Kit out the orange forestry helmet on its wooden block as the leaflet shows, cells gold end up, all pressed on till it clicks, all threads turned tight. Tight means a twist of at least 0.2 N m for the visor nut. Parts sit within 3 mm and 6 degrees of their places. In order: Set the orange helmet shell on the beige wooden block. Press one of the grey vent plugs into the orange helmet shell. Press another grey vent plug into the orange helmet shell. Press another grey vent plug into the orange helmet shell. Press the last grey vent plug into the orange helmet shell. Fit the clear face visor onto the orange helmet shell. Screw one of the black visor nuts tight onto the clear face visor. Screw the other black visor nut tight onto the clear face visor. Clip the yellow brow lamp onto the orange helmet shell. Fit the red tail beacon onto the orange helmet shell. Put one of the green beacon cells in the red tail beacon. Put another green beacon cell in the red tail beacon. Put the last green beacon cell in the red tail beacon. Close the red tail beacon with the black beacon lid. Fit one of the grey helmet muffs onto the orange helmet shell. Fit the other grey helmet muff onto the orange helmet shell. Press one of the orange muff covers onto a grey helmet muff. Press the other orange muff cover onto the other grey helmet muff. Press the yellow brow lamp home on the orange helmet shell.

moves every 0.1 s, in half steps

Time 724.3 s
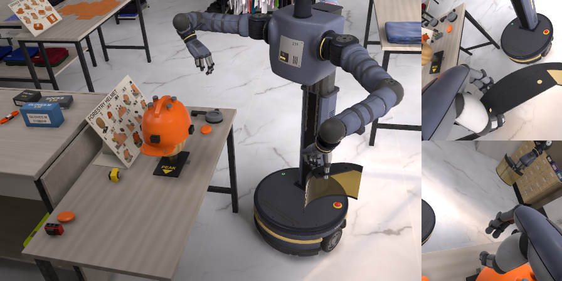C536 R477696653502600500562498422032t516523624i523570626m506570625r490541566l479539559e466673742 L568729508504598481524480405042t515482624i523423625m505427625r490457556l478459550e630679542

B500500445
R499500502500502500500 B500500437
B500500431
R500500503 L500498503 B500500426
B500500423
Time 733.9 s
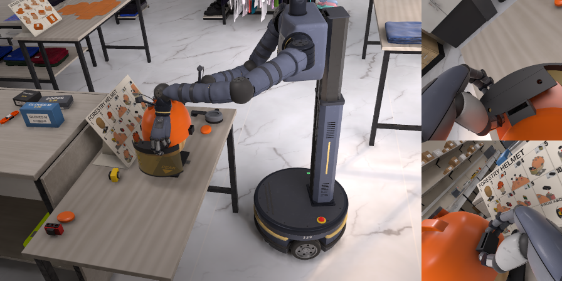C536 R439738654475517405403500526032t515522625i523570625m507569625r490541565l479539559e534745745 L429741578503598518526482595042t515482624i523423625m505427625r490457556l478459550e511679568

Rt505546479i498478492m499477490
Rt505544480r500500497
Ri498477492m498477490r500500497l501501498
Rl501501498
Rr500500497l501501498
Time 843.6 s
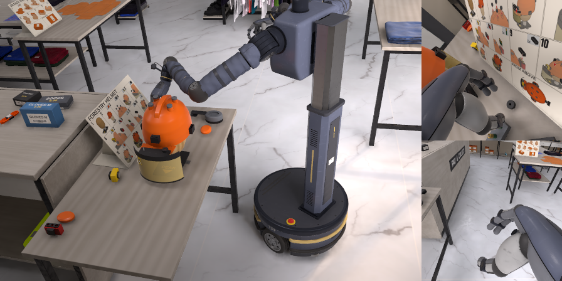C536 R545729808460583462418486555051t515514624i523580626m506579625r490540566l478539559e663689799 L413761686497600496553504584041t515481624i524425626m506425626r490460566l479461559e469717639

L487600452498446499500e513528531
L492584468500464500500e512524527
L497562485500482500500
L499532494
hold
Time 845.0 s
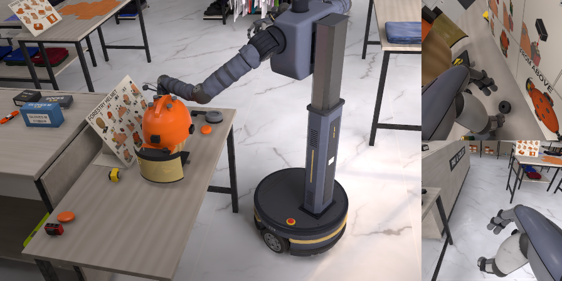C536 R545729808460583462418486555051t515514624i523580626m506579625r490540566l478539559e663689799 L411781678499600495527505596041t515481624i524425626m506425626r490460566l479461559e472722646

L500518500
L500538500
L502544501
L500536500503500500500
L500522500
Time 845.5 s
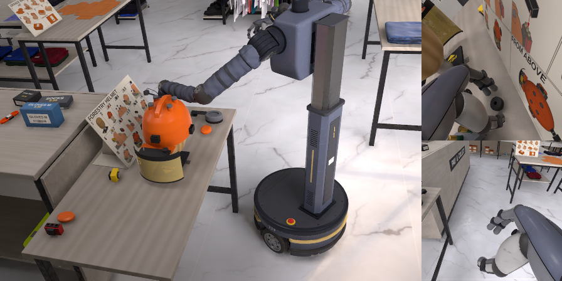C536 R545729808460583462418486555051t515514624i523580626m506579625r490540566l478539559e663689799 L411789678499600496527505596041t515481624i524425626m506425626r490460566l479461559e473725648

hold
hold
Lt500496500i500505500m500505500
Lt500495500i500506500
Li500506500m500506500
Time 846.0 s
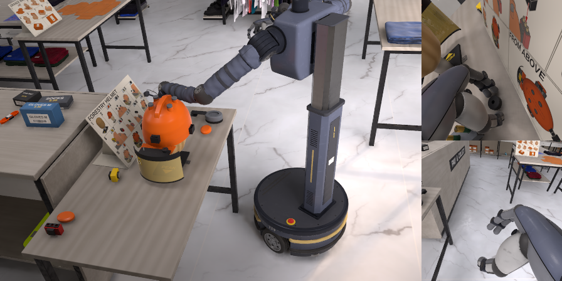C536 R545729808460583462418486555051t515514624i523580626m506579625r490540566l478539559e663689799 L411790678499600496527504596032t515477624i524430626m506430626r490460566l479461559e473725649

Lt500496500i500506500m500506500
Li500506500m500506500
Lt500497501i500506500m500506500
Lt500497501i500506500m500506500
Lt500496500i500506500m500506500
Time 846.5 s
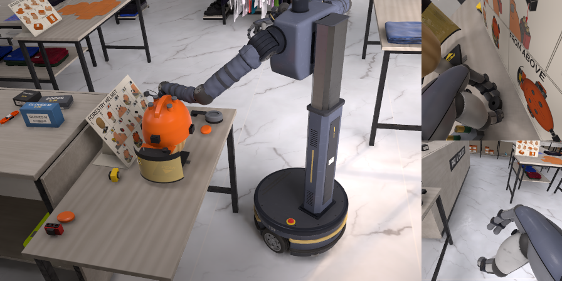C536 R545729808460583462418486555051t515514624i523580626m506579625r490540566l478539559e663689799 L411790678499600496527504596021t515474625i524438626m506438626r490460566l479461559e473725649

Lt500497499i499502499m500502499
Lt500489497i499504498m500504497r500500499
Lt501480494i498507497m500507496r500500497l500499498
Lt502476492i498510496m499510495l501500497
Lr500500497l501499497
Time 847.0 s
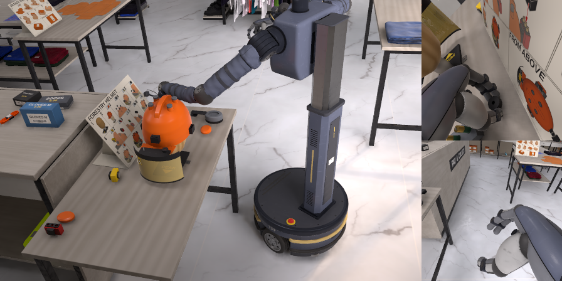C536 R545729808460583462418486555051t515514624i523580626m506579625r490540566l478539559e663689799 L411790678499600496527504596018t516471624i524439625m506439625r490460563l479461557e473725649

Lt502478493i498511496m499511495r500500497l501499497
Lm500511496
Lr500500497l500500498
Lt501479493m500510496l500500498
R503500502501498498500 L500496500r500500497l500500498
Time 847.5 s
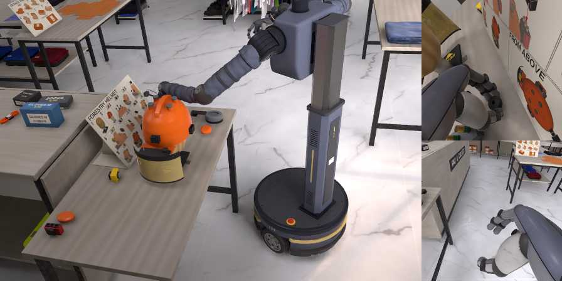C536 R545729808461584462417486555051t515514624i523580626m506579625r490540566l478539559e663689799 L411790678499600496527504596018t516472624i524439625m506439625r491460559l479460553e473725649

R516498515508492493500 L502476504500502500500
R531496532517484485500 L504454511500506500500
R545496543529474477500 L514432537500522497500r499499498l500499499
R549498547537466470500 L523420562501540496500
R551496548541464471500 L528418571502552494500e485474483
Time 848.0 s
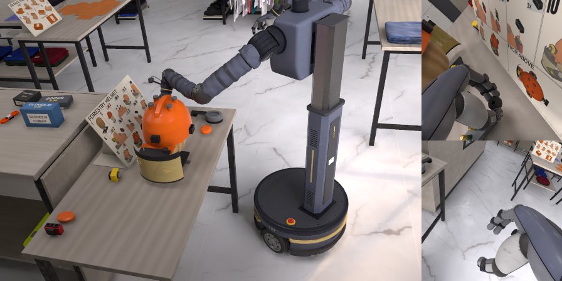C536 R556729819485596477406492532051t515514624i523580626m506579625r490540566l478539559e663687799 L415774688500600497547503588018t516471624i524439625m506439625r490459557l479459552e472722646

R551496548543464475500 L528420568503558492500t500479493r500498499l500499499
R548498543536470480500 L524424566505562494500
R541500535527478486500 L523430562504562495500
R525500520515488494500 L521432563502562497500
L523432564503560500500
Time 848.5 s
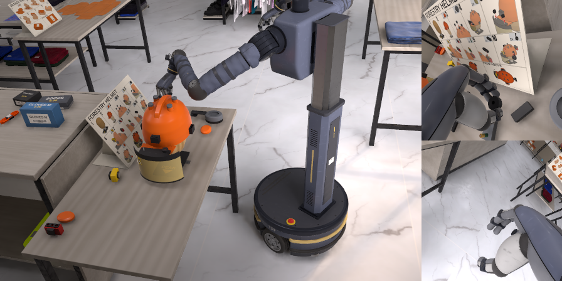C536 R567728829500600500401499511051t515514624i523580626m506579625r490540566l478539559e664684799 L422754706503600498588498548018t515471624i524439625m506439625r490457556l478458551e468715642

R500500500 L522430566503560502500
L520426565502560504500e483468505
L518418568502558504500
L516416569501554506500
L512430558500540503500
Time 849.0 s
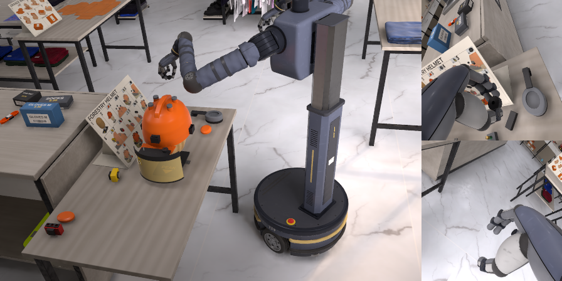C536 R567728829500600500401499511051t515514624i523580626m506579625r490540566l478539559e664684799 L427733724497600498600502497018t515471624i524439625m506439625r490457556l478458551e464707646

L508450542500524500500
L504474521500510500500
hold
hold
hold
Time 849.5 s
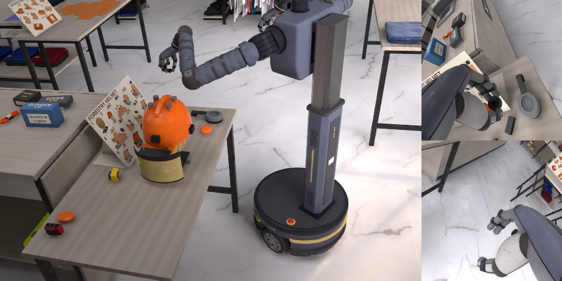C536 R566728829500600500401499511051t515514624i523580626m506579625r490540566l478539559e664684799 L427728728498600498599502490018t515471624i524439625m506439625r490457556l478458551e462705650

hold
hold
B500500498
B500500492
B500500483
B500500474
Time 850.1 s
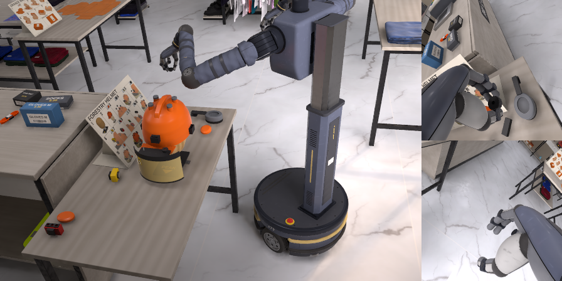C536 R571728829500600500401500515051t515514624i523580626m506579625r490540566l478539559e667684797 L429728733498600498599502487018t515471624i524439625m506439625r490457556l478458551e462705653

R503500502 L502498504500502500500 B500500465
B500500457
B500500450
R503500500 L502500501 B500500444
B500500438
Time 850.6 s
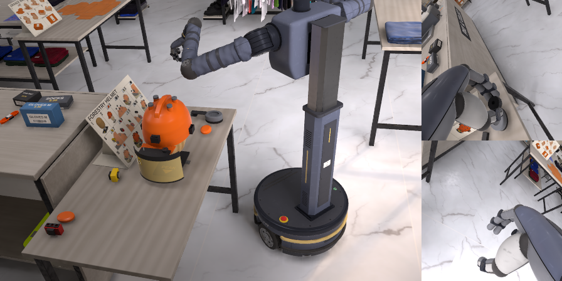C536 R596728831500600500405500530051t515514624i523580626m506579625r490540566l478539559e686684783 L440728759498600499595502470018t515471624i524439625m506439625r490457556l478458551e460705675

B500500432
B500500428
B500500424
R501498498 B500500421
L502498501 B500500419
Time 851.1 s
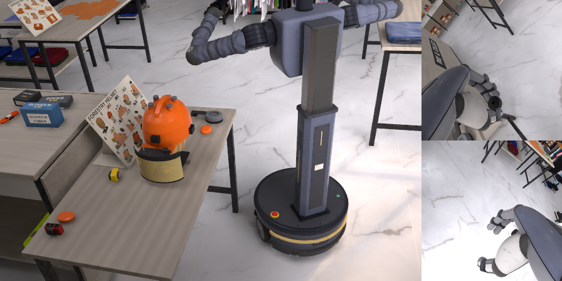C536 R643728822500600500418500558051t515514624i523580626m506579625r490540566l478539559e712684753 L472728802497600500582502443018t515471624i524439625m506439625r490457556l478458551e464705712

B500500418
L501500498 B500500418
B500500419
B500500421
B500500424
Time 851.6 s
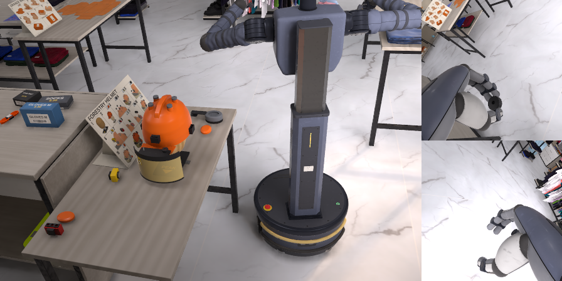C536 R684728800500600500440499580051t515514624i523580626m506579625r490540566l478539559e729684713 L516728832497600500561502421018t515471624i524439625m506439625r490457556l478458551e481705749

B500500428
B500500433
B500500438
R498500499498500499500 L497500500 B500500444
R497500500 B500500451
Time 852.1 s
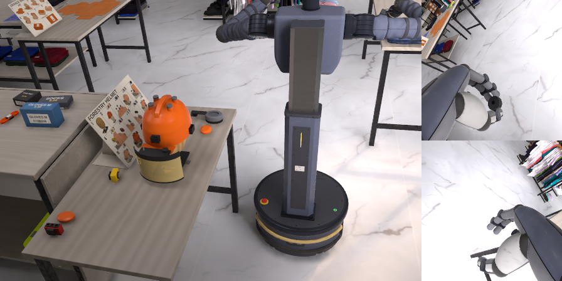C536 R709728777500600500459500591051t515514624i523580626m506579625r490540566l478539559e733684678 L551728845497600501542502409018t515471624i524439625m506439625r490457556l478458551e502705775

B500500459
L497500500 B500500467
B500500476
R499498502 L497500498 B500500484
R498500503 L496500499
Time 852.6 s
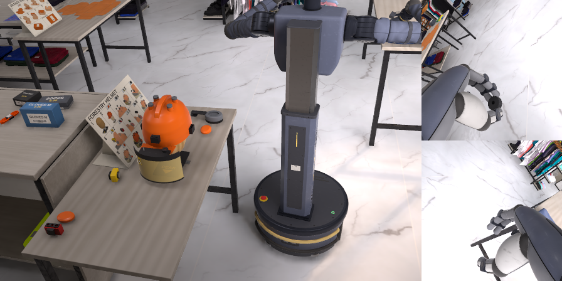C536 R719728763500600500470500595051t515514624i523580626m506579625r490540566l478539559e732684662 L571728849497600501531502405018t515471624i524439625m506439625r490457556l478458551e513705784

B497500499
B491500501
Lt499479494m500511495 B483500500
R499496494 B476500500
B468500500
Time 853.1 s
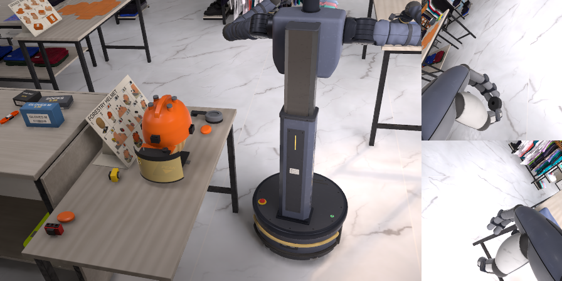C536 R716729756500600500470500595051t515514624i523580626m506579625r490540566l478539559e730684656 L567728841497600501531502405018t514472624i524440625m507439625r490457556l478458551e511705778

B461500500
Lt502478493i499509497 B455500500
B449500501
B444500501
B440500500
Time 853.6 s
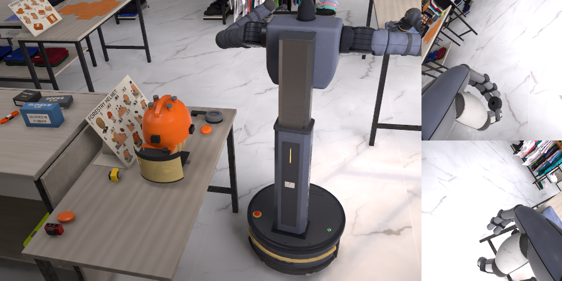C536 R706728731500600500469500595051t515514624i523580626m506579625r490540566l478539559e720684633 L557728816498600501531502405018t514472624i525440625m507439625r490457556l478458551e501705754

B436500500
Lt503478493 B432500500
B430500500
B429500500
B429500500
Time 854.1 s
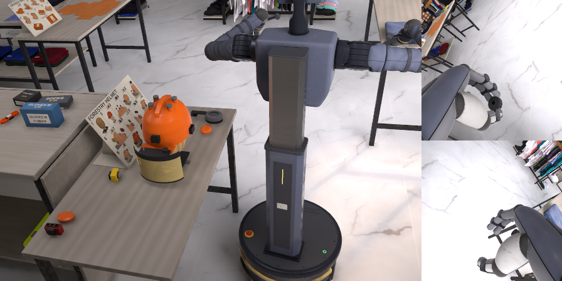C536 R693728700500600500469500595051t515514624i523580626m506579625r490540566l478539559e706684598 L544728785498600501531502405018t515472624i525440625m507439625r490457556l478458551e487705720

B429500500
L500500500 B430500500
B432500501
B435500501
B439500500
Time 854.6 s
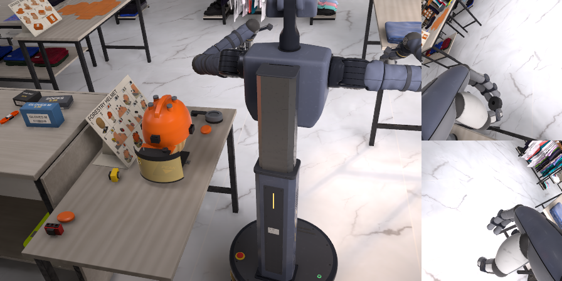C536 R677728662500600500469500595051t515514624i523580626m506579625r490540566l478539559e692684564 L528728747498600502531502405018t515472624i525440625m507439625r490457556l478458551e472705685

Lt503478493 B443500500
B448500500
B454500500
B460500500
B467500500
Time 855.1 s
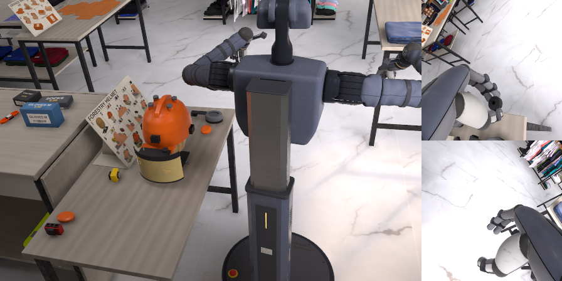C536 R668728638500600500469500595051t515514624i523580626m506579625r490540566l478539559e682684539 L518728723498600502531502405018t516472625i525440625m507439625r490457556l478458551e462705660

B474500500
B482500500
B489500500
hold
B500500503
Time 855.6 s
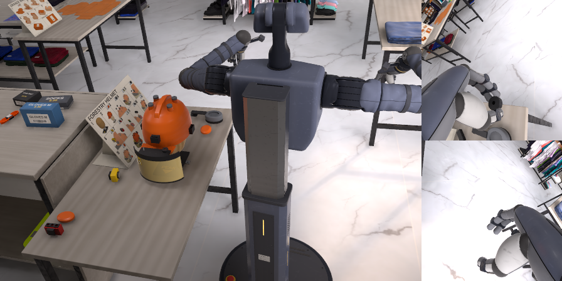C536 R665728631500600500469500595051t515514624i523580626m506579625r490540566l478539559e678684530 L516728716498600502531502405018t516472625i525440625m507439625r490457556l478458551e459705652

B501500508
B500500513
B500500514
B500500514
B500500512
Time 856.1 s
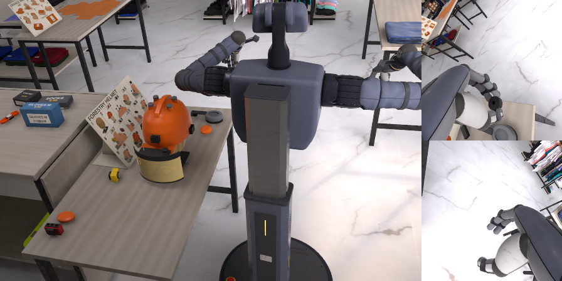C536 R661728637500600500465500594051t515514624i523580626m506579625r490540566l478539559e679684536 L508728715498600501536502407018t516472625i525440625m507439625r490457556l478458551e455705649

B500500509
hold
hold
hold
B500500501
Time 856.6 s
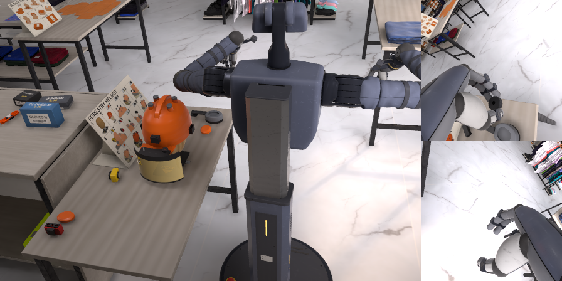C536 R660728639500600500464500593051t515514624i523580626m506579625r490540566l478539559e679684539 L506728715498600501537502407018t516472625i525440625m507439625r490457556l478458551e453705647

B500500502
B500500503
B500500503
B500500504
B500500505
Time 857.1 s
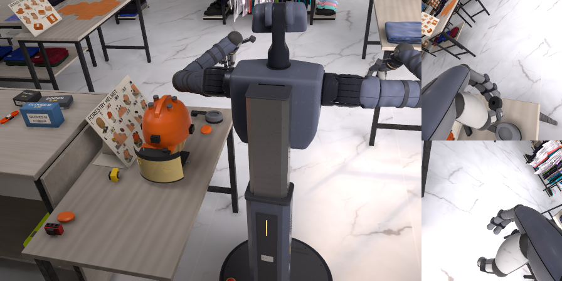C536 R659728640500600500463500593051t515514624i523580626m506579625r490540566l478539559e679684540 L504728715497600501538502407018t516472625i525440625m507439625r490457556l478458551e452705646

B500500505
B500500505
B500500506
B500500507
B500500507
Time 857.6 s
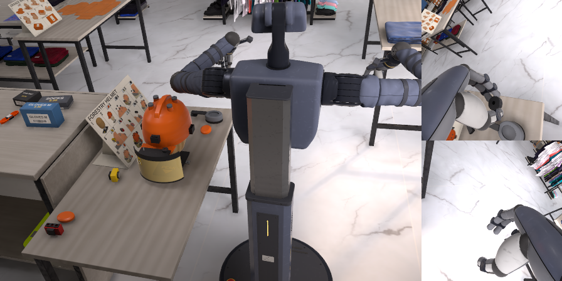C536 R657728643500600500461500592051t515514624i523580626m506579625r490540566l478539559e679684543 L500728714497600501540502408018t516472625i525440625m507439625r490457556l478458551e450705645

B500500507
Lt503478492i497509497 B500500507
B500500508
B500500508
B500500508
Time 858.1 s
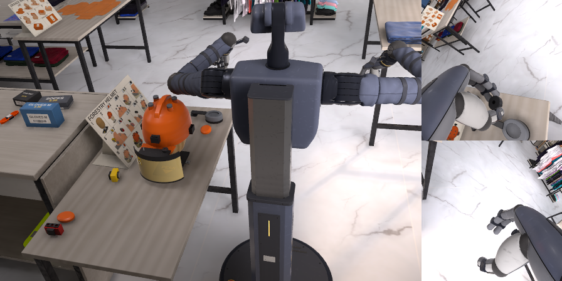C536 R654728646500600500458500591051t515514624i523580626m506579625r490540566l478539559e679684547 L496728713497600501542502409018t518471624i524439625m507439625r490457556l478458551e447705642

B500500509
Lt500479493i498512496 B500500509
B500500509
L497500498 B501500491
B501500479
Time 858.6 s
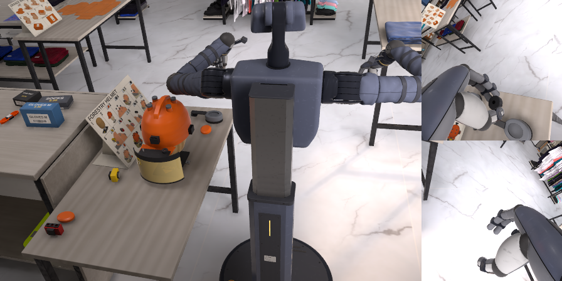C536 R654729647500600499458501591051t515514624i523580626m506579625r490540566l478539559e679684550 L496728713498600501543502410018t518471624i524439625m507439625r490457556l478458551e445705641

Lt499479493 B501500480
hold
hold
hold
hold
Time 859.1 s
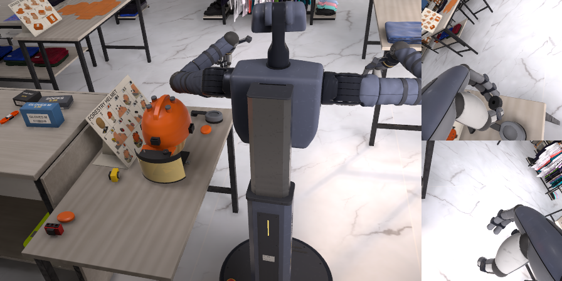C536 R656728645500600500460500592051t515514624i523580626m506579625r490540566l478539559e679684545 L499728714497600501540502409018t517471624i524439625m507439625r490457556l478458551e449705644

hold
Lt499479493
hold
hold
hold
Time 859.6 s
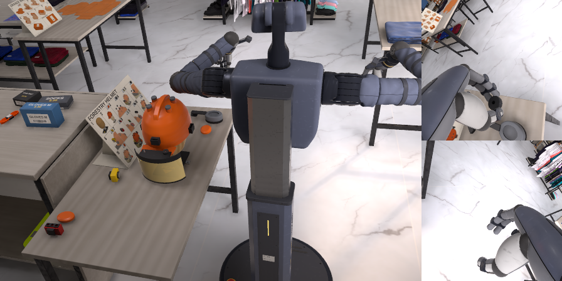C536 R656728644500600500460500592051t515514624i523580626m506579625r490540566l478539559e679684545 L499728714497600501540502409018t516471624i524439625m507439625r490457556l478458551e449705644

hold
hold
hold
hold
Lt499479493i499511496
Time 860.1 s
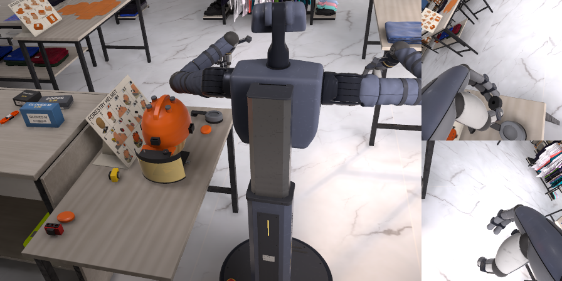C536 R656728644500600500460500592051t515514624i523580626m506579625r490540566l478539559e679684545 L499728714497600501540502409018t516471624i524439625m507439625r490457556l478458551e449705644

hold
Le488474503
Le479454507
Le479448507
Le483452505
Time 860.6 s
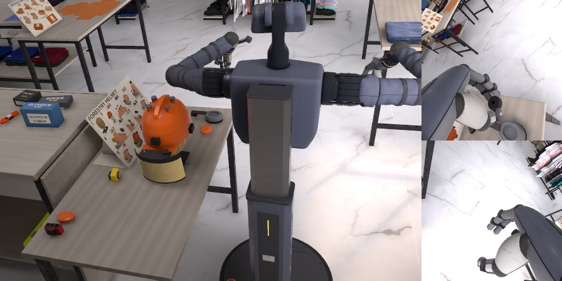C536 R656728644500600500460500592051t515514624i523580626m506579625r490540566l478539559e679685545 L499728714497600501541502409017t515471624i525440625m507439625r490457556l478458551e446698645

L500498500e486452504
Le489454504
Le492454504
Le490450503
Le495452503
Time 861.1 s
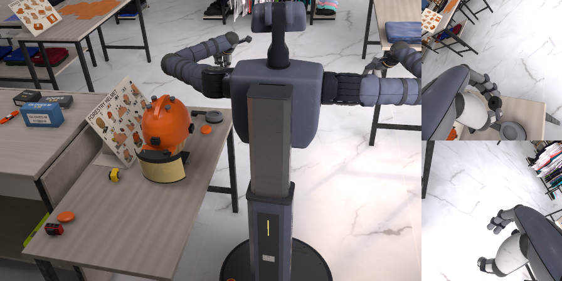C536 R656729644500600500460500592051t515514624i523580626m506579625r490540566l478539559e679684545 L499728714497600501541502409017t515471624i525440625m507439625r490457556l478458551e443685646

Le496456502
Lt502479494i497509497e500464503
hold
hold
hold
